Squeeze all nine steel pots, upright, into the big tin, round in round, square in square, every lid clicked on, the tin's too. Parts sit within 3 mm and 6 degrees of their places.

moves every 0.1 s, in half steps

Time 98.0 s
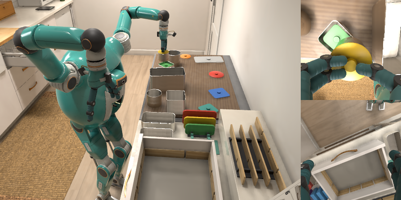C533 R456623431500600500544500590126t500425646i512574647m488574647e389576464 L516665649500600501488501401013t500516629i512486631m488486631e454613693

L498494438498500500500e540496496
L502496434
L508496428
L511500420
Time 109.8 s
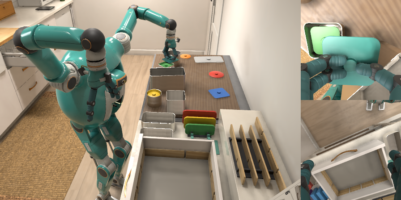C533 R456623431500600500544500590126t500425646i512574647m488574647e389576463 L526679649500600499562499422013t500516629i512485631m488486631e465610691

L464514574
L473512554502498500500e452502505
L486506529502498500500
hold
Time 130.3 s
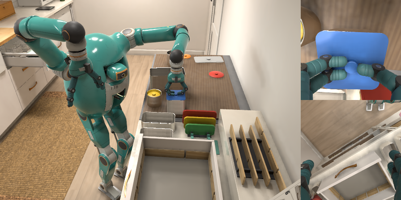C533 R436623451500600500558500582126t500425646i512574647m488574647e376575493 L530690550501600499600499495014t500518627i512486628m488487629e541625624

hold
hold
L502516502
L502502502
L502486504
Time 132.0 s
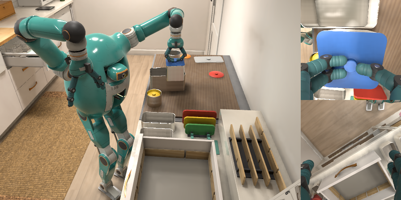C533 R437623451500600500558500582126t500425646i512574647m488574647e376575494 L530655589501600500600499498013t500516629i512486631m488486631e532609661

L503492592
L502498594500498502500
L501498588500496500500
L500500570
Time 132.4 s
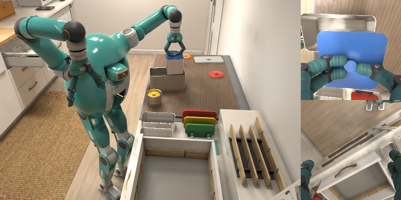C533 R437623451501600500558500582126t500425646i512574647m488574647e376575494 L531655609501600499600499501013t500516629i512486631m488487631e522610680

L501502548
L501502524
hold
hold
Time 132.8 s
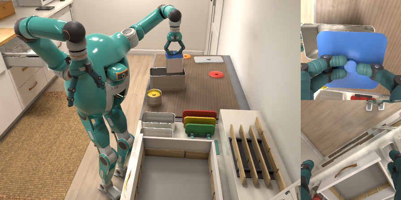C533 R437623451500600500558500582126t500425646i512574647m488574647e376576494 L531655614500600500600500501013t500516629i512486631m488487631e517610686

hold
L506500502500500502500
L512504507
L510510507498498502500
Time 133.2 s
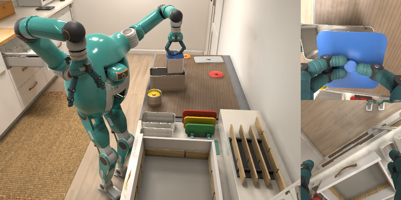C533 R437623451500600500558500582126t500425646i512574647m488574647e376575494 L532657615499600499600501501013t500516629i512486631m488487631e516610687

L506514502
L502516502
L500516500
L500514500
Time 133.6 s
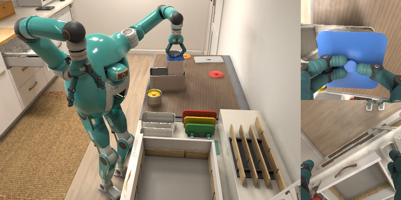C533 R437623451500600500558500582126t500425646i512574647m488574647e376575494 L533661615499600499600501502013t500516629i512486631m488487631e516611688

L500512500
hold
hold
L500496500
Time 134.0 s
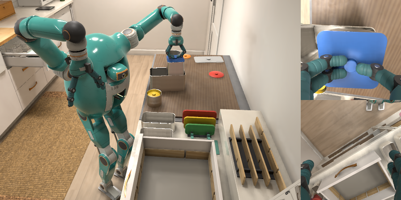C533 R437623451500600500558500582126t500425646i512574647m488574647e376575494 L533662615499600499600501502013t500516629i512486631m488487631e516611688

hold
hold
hold
hold
L502526500
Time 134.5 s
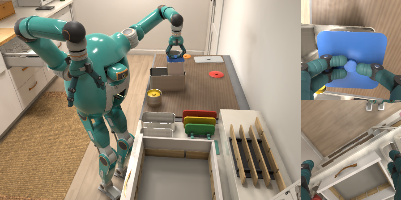C533 R437623451500600500558500582126t500425646i512574647m488574647e376575494 L533662615499600499600501502013t500516629i512486631m488487631e516611688

L504558500
L504570500502500502500
L504566500
L502566500
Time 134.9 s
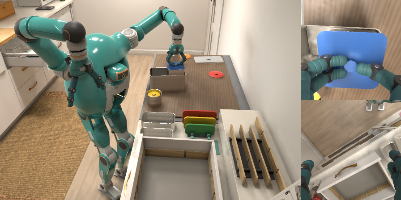C533 R437623451500600500558500582126t500425646i512574647m488574647e376576494 L534677615498600500600502502013t500516629i512486631m488487631e517613687

L500562500
L500542500
L500520500
L498508500
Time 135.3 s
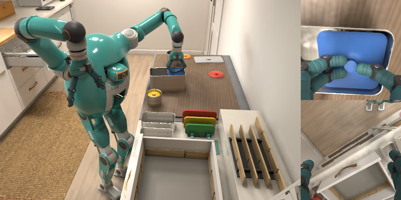C533 R437623451500600500558500582126t500425646i512574647m488574647e376575494 L535687615498600500600502502013t500516629i512486631m488487631e519615687

L498504500t500486492i500515490m500514491
L500500500
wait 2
L500502500t500493497i500508496m500507496
L500500500t500500501i500501500m500501500
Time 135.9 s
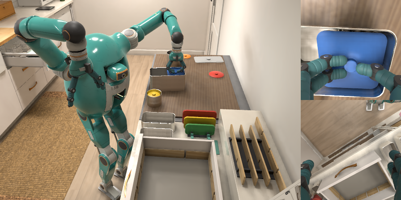C533 R436623451500600500558500582126t500425646i512574647m488574647e376575494 L534688615498600500600502502013t500517630i512486631m488487631e519615687

L500494500t500502500i500498500m500498500
L500488500t500501500i500499500m500499500
L500474502500502500500t500502500i500498500m500498500
L502462508t500506500i500493500m500492500
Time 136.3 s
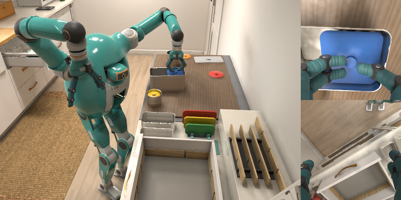C533 R437623451500600500558500582126t500425646i512574647m488574647e376576494 L535684615498600500600502501016t500518630i512485631m488485632e518615687

L505462520500504500500t500505499m500493499
L510472535500506500500i500495499
L516488561500510500500
L521500583500514500500t500499500
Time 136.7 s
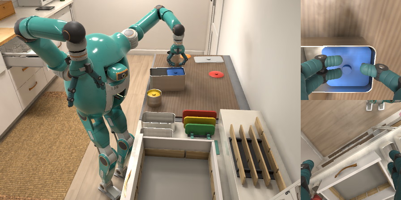C533 R437623451500600500558500582126t500425646i512574647m488574647e376576494 L537679626498600499600502495027t500523629i512479631m488479631e511612693

L522506595500516498500t500499501e429492548
L524508604500518498500
L526506604500520498500
L526506606502520498500
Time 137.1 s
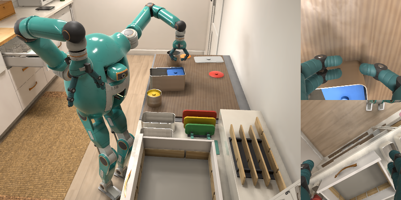C533 R437623451500600500558500582126t500425646i512574647m488574647e376576494 L543681648499600499598501482026t500522630i512479631m488479631e495610702

L526508604502518498500
L526508606502518498500e455498517
L526506606502520500500e463502514
L526506604502520500500e473502508
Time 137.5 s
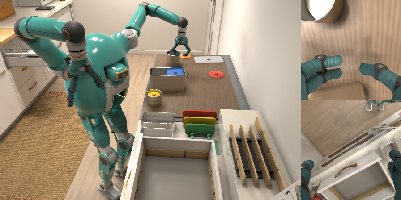C533 R437623451500600500558500582126t500425646i512574647m488574647e376575494 L548682671499600500595500468026t500522630i512479631m488479631e485609706

L526508604502518500500e482502507
L528506604500518498500e488502505
L526506606500520498500e496504504
L524508606502520500500e504506500
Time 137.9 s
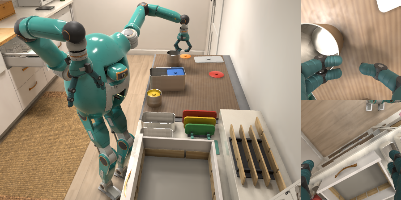C533 R436623451500600500558500582126t500425646i512574647m488574647e376575494 L554684694500600499589500455026t500522630i512479631m488479631e482610707

L526510604502518500500e512508499
L526514602502518500500e522510497
L524524600502518500500e530512494
L522536597502518500500e541516490
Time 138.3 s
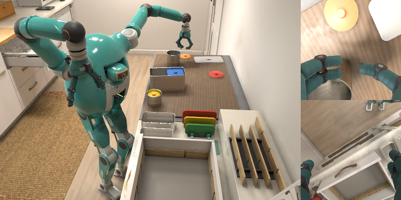C533 R437623451500600500558500582126t500425646i512574647m488574647e376575494 L560689717499600499582500443026t500522630i512479631m488479631e487612706

L523544593502518500500
L523544587500516498500
L518538573500512498500
L513524555502510500500
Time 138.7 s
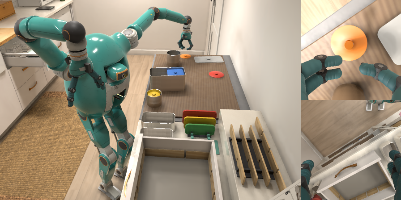C533 R437623451500600500558500582126t500425646i512574647m488574647e376576494 L564697734500600499576499435026t500522630i512479631m488479631e499616702

L506512530
L503504510502502498500
L500500502
hold
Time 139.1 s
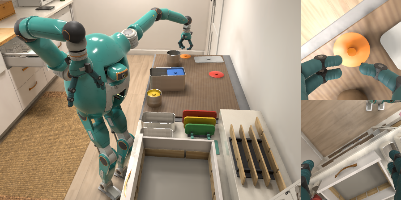C533 R436623451500600500558500582126t500425646i512574647m488574647e376576494 L565698736500600500575500434026t500522630i512479631m488479631e503617700

L500504500
L502520500
L504538500
L504552502
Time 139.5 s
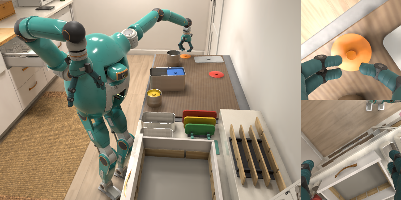C533 R436623451500600500558500582126t500425646i512574647m488574647e376576494 L565704736500600500575500434026t500522630i512479631m488479631e506618699

L502556504
L500546504
L500530502e514516495
L500514500
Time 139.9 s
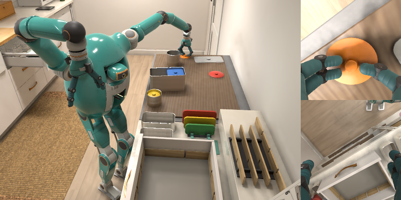C533 R437623451500600500558500582126t500425646i512574647m488574647e376576494 L566713737500600500575500433026t500522630i512479631m488479631e513622694

hold
hold
hold
Lt500496500i500504500m500504500
Lt500495500i500505500m500505500
